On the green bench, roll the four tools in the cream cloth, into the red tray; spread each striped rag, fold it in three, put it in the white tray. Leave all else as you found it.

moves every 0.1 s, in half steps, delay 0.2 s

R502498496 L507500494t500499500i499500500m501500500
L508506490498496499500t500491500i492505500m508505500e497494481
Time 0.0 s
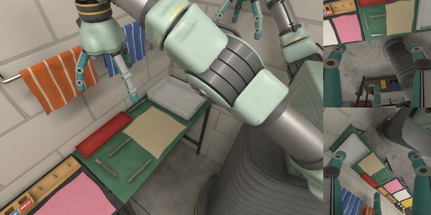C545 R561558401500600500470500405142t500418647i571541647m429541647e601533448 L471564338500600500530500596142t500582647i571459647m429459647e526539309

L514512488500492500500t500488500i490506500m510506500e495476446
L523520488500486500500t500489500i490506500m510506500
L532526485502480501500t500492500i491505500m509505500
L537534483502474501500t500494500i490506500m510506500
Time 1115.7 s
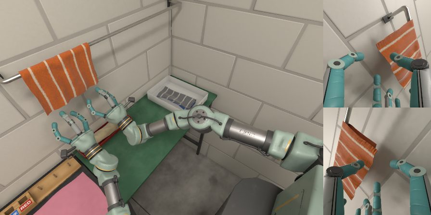C545 R430617387431447549457585530066t500459647i536521647m465520646e536621352 L406618357435447554541415466066t500541647i536480647m465479647e479654263

R483480510500498500500 L485480515
R485480509 L487480514
R491482507499498502500 L492482510500502500500
R498482506500498500500t500505500i496498500m503498500 L495482507t500496500i496502500m504502500
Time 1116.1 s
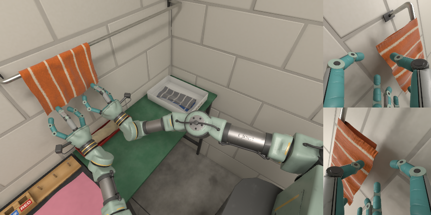C545 R425614390430447548456585530066t500459647i536521647m465520646e533623346 L403615361436447556540416465066t500541647i536480647m465479647e478648267

R504484502m504498500 L498484499t500495500
R507486499t500505500i496497500m504498500 L503484499t500495500i496502500m504503500
R512488498t500506500i496497500m504498500 L504488495t500495500i496502500m504503500
R512488498t500506500i496497500m504498500 L504488495t500495500i496503500m504503500
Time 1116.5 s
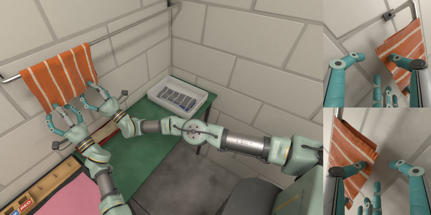C545 R423612391429447547456585529057t500464647i532518647m468519646e531625342 L402613362437447556540415464057t500536647i532481647m468482647e477645268

R513488499t500506500i495498500m504498500 L504488495t500495500i496503500m504502500
R512488498t500506500i495498500m504498500 L504488495t500495500i496502500m504502500
R514486497t500506500i495498500m504497500e503500512 L505486493t500495500i496502500m504502500
R514484497t500506500i496497500m504497500e505500513 L504486491t500495500i496502500m504502500
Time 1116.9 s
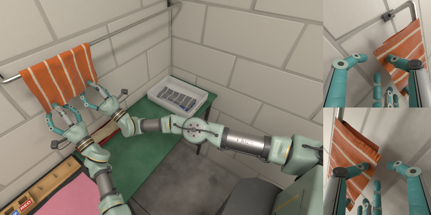C545 R424611391429447547456585529047t500471647i527516647m472517646e531623344 L401612361437447556540415464047t500531647i528484647m472484647e477644268

R516484498500502500500t500506500i496497500m504497500e506496516 L505484489t500495500i496502500m504502500
R518484499t500505500i496497500m504498500 L507484490500498500500t500495500i496502500m504502500
R516484498500502500500t500505500i495497500m504498500 L507484490t500495500i496502500m504502500
R517482501t500505500i495498500m504498500 L507484490500498500500t500495500i496502500m504502500
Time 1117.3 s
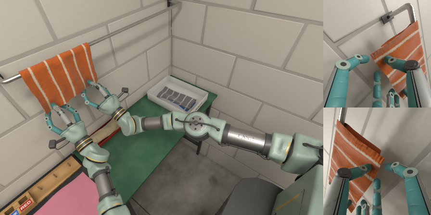C545 R425609391430447548456585530034t500478647i523513647m476513646e533621348 L401610360437447556540415465037t500525647i524486647m476486647e476645267

R516484498500502500500t500505500i495498500m504498500 L507484490500498500500t500495500i496503500m504503500
R516486498500504500500t500505500i495497500m504498500 L507486488500496500500t500495500i496503500m504503500
R516486498t500505500i496497500m504498500 L507486488500496500500t500495500i496503500m504503500
R514488497500504500500t500505500i495497500m504498500 L505486487500496500500t500495500i496502500m505502500
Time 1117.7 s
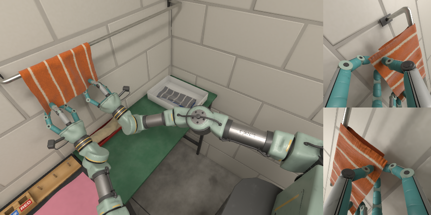C545 R426607392430447549457585530023t500484647i517510647m481511646e535618351 L401608359436447555540415465026t500518647i519489647m481489647e476646266

R513488499t500505500i495497500m504498500 L507486490500496500500t500495500i495502500m505502500
R512490498499504502500t500506500i495497500m504497500 L507488490500496500500t500495500i495502500m505502500
R512490498t500506500i495497500m504497500 L508490490t500495500i495503500m505503500
R512492497502504501500t500506500i495497500m504497500 L508492490500498500500t500495500i495503500m505503500
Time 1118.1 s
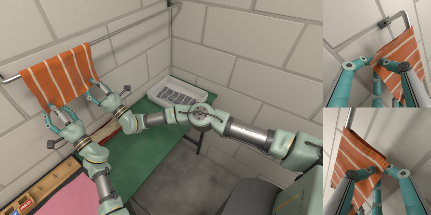C545 R428606392432447550457585531012t500490647i512507647m485509647e536617353 L401607358434447553541415466014t500512647i514491647m486492647e476647265

R512492497t500506500i495497500m504498500 L508492492500498500500t500495500i495503500m505503500
R510492496t500507499i494496499m505497500 L508492492t500495500i495503500m505503500
R510492498500502500500i493495499 L507494494500498500500t500494500i495503500m505503500
Rt500503498i496497498m506496499 L507494494500498500500t500493499i494504499m506504499
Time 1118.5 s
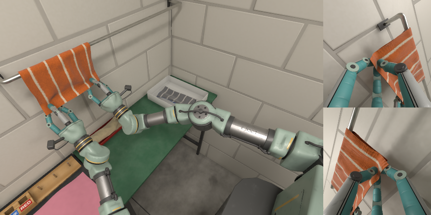C545 R429605392432447551458585532006t500494649i509506649m487508648e537616354 L402606357434447553541415467005t500508647i510494647m490494648e477648265

Lt500496498i493504498m507505498
R507496499t500512494i487492492m511493494 Lt500497498i494504498m504503498
Rt500518491i480487487m518489488 Lt500489494i488507493m512508493
Rt500522487i475484481m523486483 Lt500482491i482511488m519512487
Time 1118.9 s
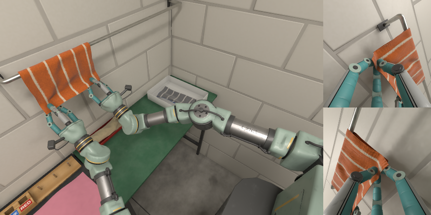C545 R429605392433447552458585533004t500494648i509506649m489507649e537616354 L402606356433447552542415467003t500508649i508495649m491494649e477649265

Ri475484482 Lt500477487i476514482m525515482
Ri476483482 Li477514483
hold
hold
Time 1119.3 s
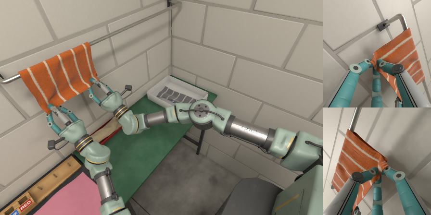C545 R429605391433447552458585533002t500496648i507507648m491507647e537616354 L402606356433447552542415467000t500506648i506494648m492493649e477649265

Lt500480488
hold
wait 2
R510496496496500498500 L508496492499498497500
R515496491495500496500 L513496490496498494500
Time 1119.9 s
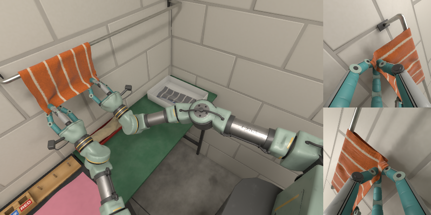C545 R429605392433447552458585533002t500496648i507507648m491507647e537616354 L402606356433447552542415467000t500506648i506494648m492493649e477649265

R521496485492500492500 L521496487493498491500
R526498480492500488500 L529494484492498488500e522540499
R532498476488500486500 L535492478490498487500e523542497
R535496474487500484500 L539492475489500485500e514536487
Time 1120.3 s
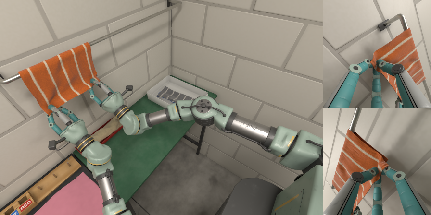C545 R431605390431451554461587529002t500496648i507507648m491507647e540613359 L404606355430452553538412470000t500506648i506494648m492494649e479653264

R538498471487500484500 L539492473487500486500e499522476
R538498471488500482500 L539494473485500483500e490512472
R538502471488500482500 L539498475485500483500
R538500472486500481500m520486485 L539500475486500481500
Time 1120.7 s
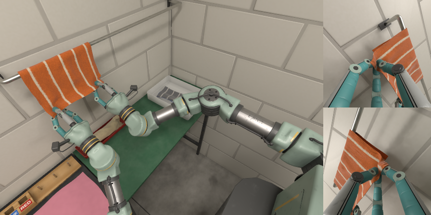C545 R437605385427463557470593523001t500496648i507507648m492507647e547607366 L410606351426462556530407477000t500506648i506494648m493494648e480659260

R538502472485500483500 L541504476486500481500
R538502472485500483500 L541504476486500481500
R539502473487500484500 L541502476485502483500
R539500473487500484500 L539500475487502484500
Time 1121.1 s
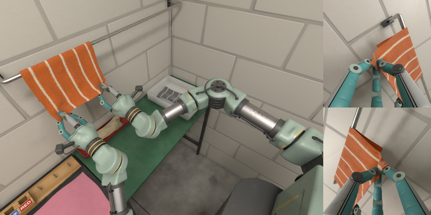C545 R443607381423475560480597515001t500496648i507507648m492507647e552603371 L417607347423475558520403485000t500506648i506494648m493494648e478660256

R539502475487500484500 L539500475487500484500
R537502474487500484500e516476509 L539502475488500482500
R537502474486500481500e518476510 L538502477486500481500
R537500474486500481500e515472506 L538502477486500481500
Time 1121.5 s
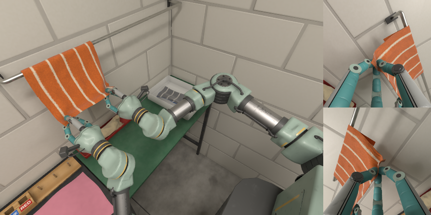C545 R449608377422488561490599507000t500495648i507507648m493506646e556600374 L423608343421488560510401493000t500506648i506494648m493494648e479661255

R539502475486500481500 L539500475485500483500
R539500475487500484500 L541498476487500484500
R539502475487500484500 L539500475487500484500
R537500474487500484500 L538500477488500482500
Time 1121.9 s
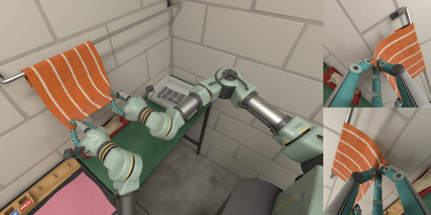C545 R455609373421501561501600499000t500495648i507507648m493507646e559596375 L429609339421501561499400501000t500506648i506494648m493494648e480662258

R536500476485500483500 L538500477486500481500
R536502476486500481500 L538500477486500481500
R538502477486500481500m518487487 L536500476485500483500
R538500477488500482500 L538500477485500483500e534492549
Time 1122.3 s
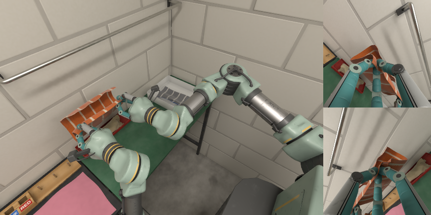C545 R461610369422514560511599491000t500495648i506507648m493507646e562592376 L435610335422514560489401508000t500506648i506495647m493494648e484661263

R538500477487500484500 L536498476485498483500
R538502477487500484500 L538498477488498482500
R535500478487500484500 L535500478487498484500
R533502479487500484500 L532500481489500485500
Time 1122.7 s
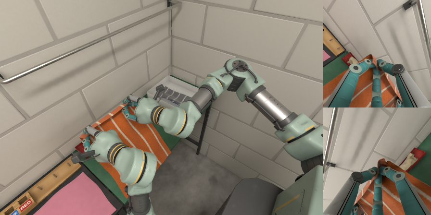C545 R468611365424526559521596484000t500495648i506507648m494507646e565588377 L442611331424527559479404516000t500506648i506495647m493494648e490660272

R527500483490500487500 L524500484490500487500
R521500487493500491500 L519498486493500491500
R512498492
L507498494
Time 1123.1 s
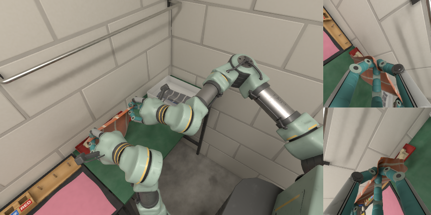C545 R472612362426536557529593478000t500495648i506507648m494506645e567584377 L446612329426536557471407522000t500506648i506495647m493494648e497658279

hold
hold
hold
hold
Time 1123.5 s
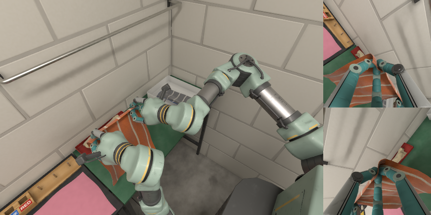C545 R473612362426537556529593477000t500495648i506507648m494506645e567584377 L447612328426537556470407523000t500506648i506495647m493494648e498657280

R500496496 L499498497
hold
hold
R500498496
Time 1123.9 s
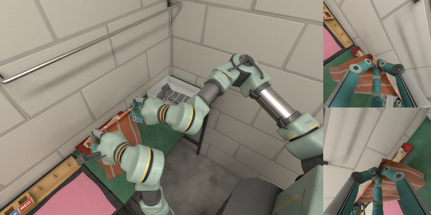C545 R473612362426537556529593477000t500495648i506507648m494506645e567584377 L447612328426537556470407523000t500506648i506495647m493494648e498657280

hold
hold
hold
hold
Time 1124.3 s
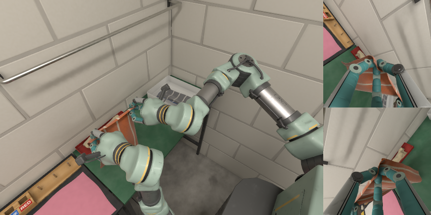C545 R473612362426537556529593477000t500495648i506507648m494506645e567584377 L447612328426537556470407523000t500506648i506495647m493494648e497657280

hold
hold
hold
hold
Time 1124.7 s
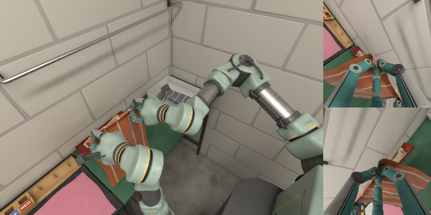C545 R473612362426537556529593477000t500495648i506507648m494506645e566584377 L447612328426537556470407523000t500506648i506495647m493494648e497657280

hold
hold
hold
hold
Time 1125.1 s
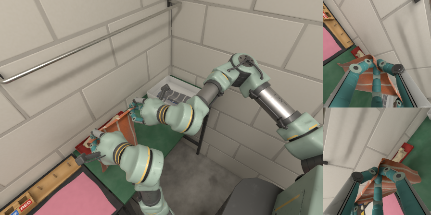C545 R473612362426537556529593477000t500495648i506507648m494506645e566584377 L447612328426537556470407523000t500506648i506495647m493494648e497657280

hold
hold
hold
hold
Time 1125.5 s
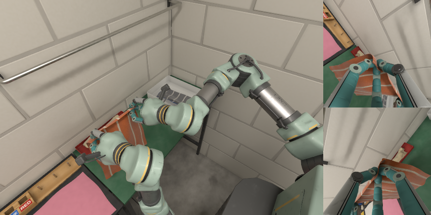C545 R473612362426537556529593477000t500495648i506507648m494506645e566584377 L447612328426537556470407523000t500506648i506495647m493494648e497657280

hold
hold
hold
hold
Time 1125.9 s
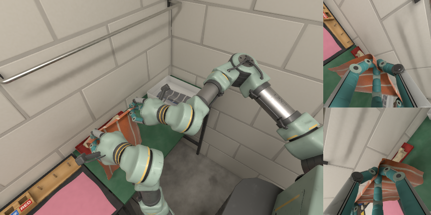C545 R473612362426537556529593477000t500495648i506507648m494506645e566584377 L447612328426537556470407523000t500506648i506495647m493494648e497657280

hold
hold
hold
hold
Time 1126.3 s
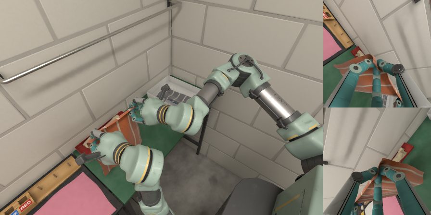C545 R473612362426537556529593477000t500495648i506507648m494506645e566584377 L447612328426537556470407523000t500506648i506495647m493494648e497657280

hold
hold
hold
hold
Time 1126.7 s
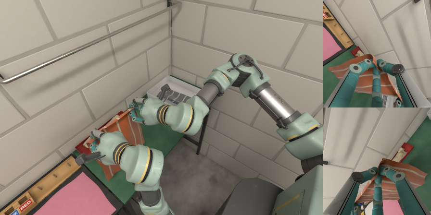C545 R473612362426537556529593477000t500495648i506507648m494506645e566584377 L447612328426537556470407523000t500506648i506495647m493494648e497657280

hold
hold
hold
hold
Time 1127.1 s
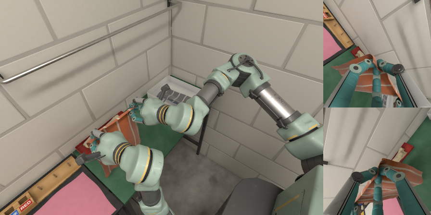C545 R473612362426537556529593477000t500495648i506507648m494506645e566584377 L447612328426537556470407523000t500506648i506495647m493494648e497657280

hold
hold
hold
hold
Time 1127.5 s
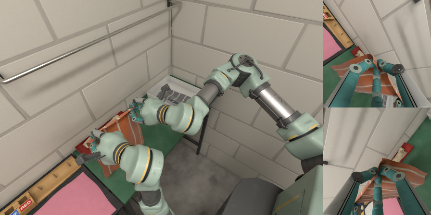C545 R473612362426537556529593477000t500495648i506507648m494506645e566584377 L447612328426537556470407523000t500506648i506495647m493494648e497657280

hold
hold
hold
hold
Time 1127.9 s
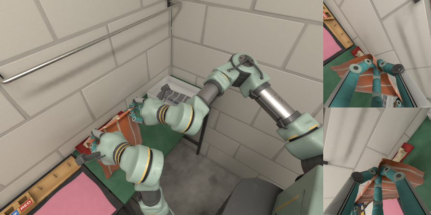C545 R473612362426537556529593477000t500495648i506507648m494506645e566584377 L447612328426537556470407523000t500506648i506495647m493494648e497657280

hold
hold
hold
hold
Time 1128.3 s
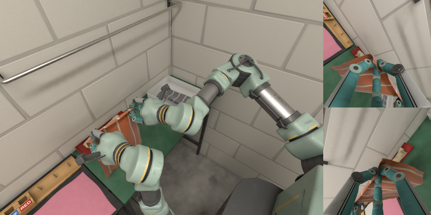C545 R473612362426537556529593477000t500495648i506507648m494506645e566584377 L447612328426537556470407523000t500506648i506495647m493494648e497657280

hold
hold
hold
hold
hold
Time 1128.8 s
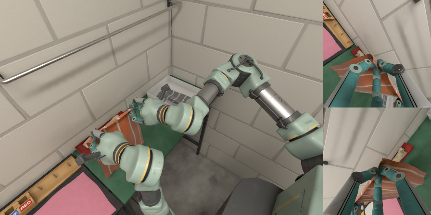C545 R473612362426537556529593477000t500495648i506507648m494506645e566584377 L447612328426537556470407523000t500506648i506495647m493494648e497657280

hold
hold
hold
R497498501 L498498499
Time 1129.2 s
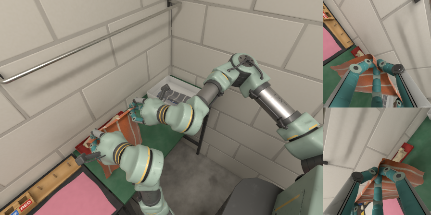C545 R473612362426537556529593477000t500495648i506507648m494506645e566584377 L447612328426537556470407523000t500506648i506495647m493494648e497657280

R494500504 L494500504
R489502511 L487502510
R485504515 L483504515
R481506520 L480506517
R480506522 L479506519
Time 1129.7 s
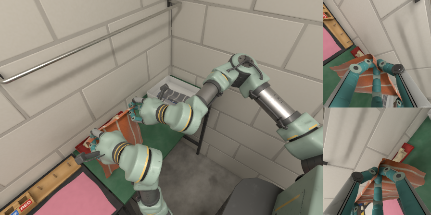C545 R471612363426537557529593477000t500495648i506507648m494506645e566585377 L445612330426537556470407523000t500506648i506495647m493494648e496657279

R477508523 L478506521
R477506523 L477506523
R477506523 L477506523
R477506523500500500500 L475506522
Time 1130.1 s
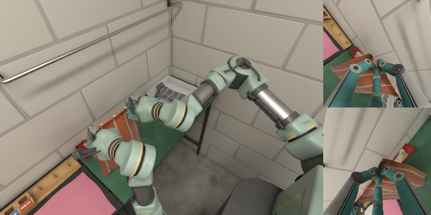C545 R467614367426537556529593477000t500495648i506507648m494506645e566588377 L441614334426537556470407523000t500506648i506495647m493494648e492657276

R477506525 L475506522
R475504524 L475506522
R475504524 L477506523
R475504522 L475504522
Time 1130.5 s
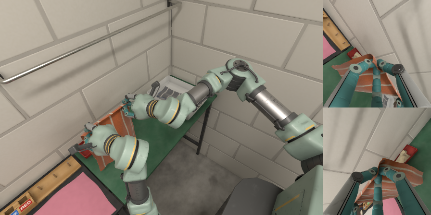C545 R463616372427538557530593477000t500495648i506507648m494506645e565590378 L437616338426537556470407523000t500506648i506495647m493494648e489655274

R477504523 L475504522
R477504523 L475502524
R477502525 L477504525
R477502525 L475502524
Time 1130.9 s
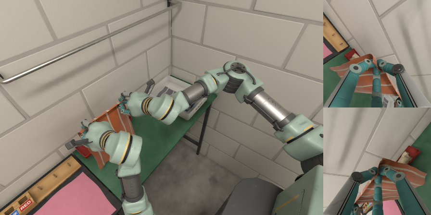C545 R458617377427538556530593477000t500495648i506507648m494506645e563592377 L432617343426537556470407523000t500506648i506495647m493494648e486653273

R475502524500502500500 L475502522
R475502524 L475502522
R475502522 L475502522
R477502523 L475500524
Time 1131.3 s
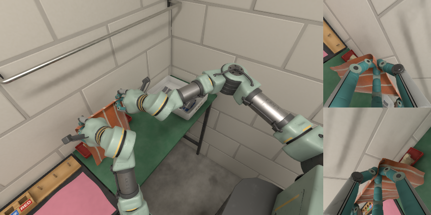C545 R454618381427538557530593477000t500495648i506507648m494506645e561594376 L428618347426537556470407523000t500506648i506495647m493494648e484650272

R477502523 L475500524e493478506
R477500525 L475502522
R475502524 L475502522
R475502524 L475502522
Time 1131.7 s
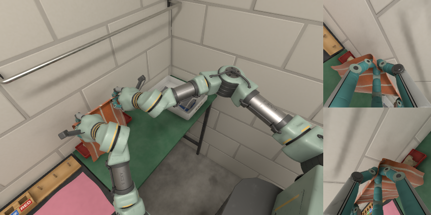C545 R449619386427538557530593477000t500495648i506507648m494506645e559595375 L422619353426537556470407523000t500506648i506495647m493494648e482647273

R474504521 L474504521
R475504522 L474504521
R477504519 L477506519
R480504517 L480506516
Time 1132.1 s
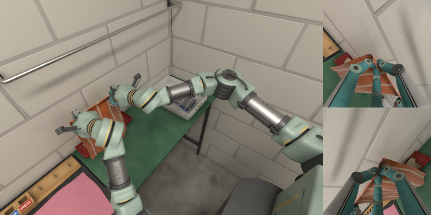C545 R444620390427538557530593477000t500495648i506507648m494506645e556597373 L418620356426537556470407523000t500506648i506495647m493494648e481643274

R486504513 L484504513
R490504509 L488502508
L494500504
R498498499
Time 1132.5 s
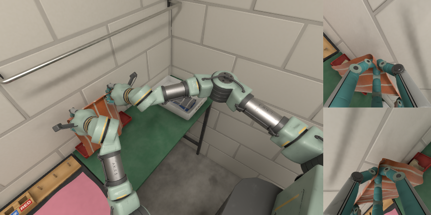C545 R441621394427538557530593477000t500495648i506507648m494506645e554598371 L414621360426537556470407523000t500506648i506495647m493494648e480640274

hold
R503496499
hold
hold
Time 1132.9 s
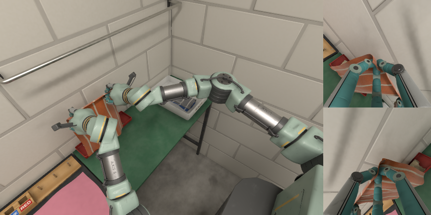C545 R440621394427538557530593477000t500495648i506507648m494506645e553598371 L414621360426537556470407523000t500506648i506495647m493494648e480640274

hold
hold
hold
hold
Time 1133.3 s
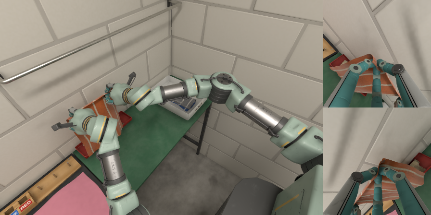C545 R440621394427538557529593477000t500495648i506507648m494506645e553598371 L414621360426537556470407523000t500506648i506495647m493494648e480640274

hold
hold
hold
hold
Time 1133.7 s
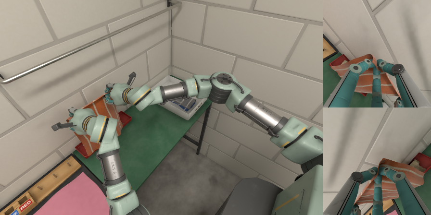C545 R440621394427538557529593477000t500495648i506507648m494506645e553598371 L414621360426537556470407523000t500506648i506495647m493494648e480640274

hold
hold
R505504498 L503504497
R506510496500498500500 L505510498
R509518493 L509520495
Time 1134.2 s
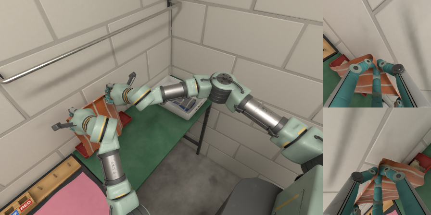C545 R440622394427538557529593477000t500495648i506507648m494506645e553598371 L414622360426537557470407523000t500506648i506495647m493494648e480640274

R511522489 L510524491
R520526484502500501500 L518526484
R526526479 L526524479
R532526475501500503500 L532526475502500501500
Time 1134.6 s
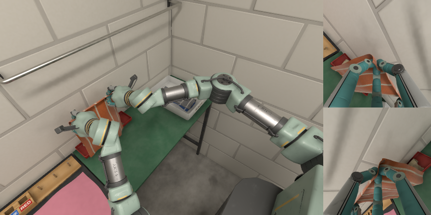C545 R441626393427538557530593477000t500495648i506507648m494506645e555601373 L415626359426537556471407523000t500506648i506495647m493494648e480644273

R532528475501500503500 L535526474
R532528475 L532528475501500503500
R532530476502500501500 L530528476
R529530478502500501500 L527530477501500503500
